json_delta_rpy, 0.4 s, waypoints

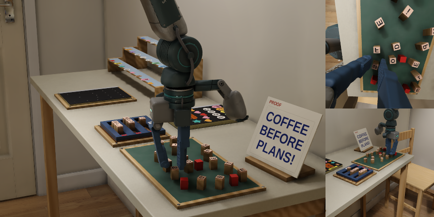R 550 -145 33, 0 0 -100, 84 -54 0, 21. Camera -233 -922 502, 66 69 -30, 73 -69 0

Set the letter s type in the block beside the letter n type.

{"arm": {"position": {"x": -1.8, "y": 1.7, "z": -10.7}, "grip": 0.13}}
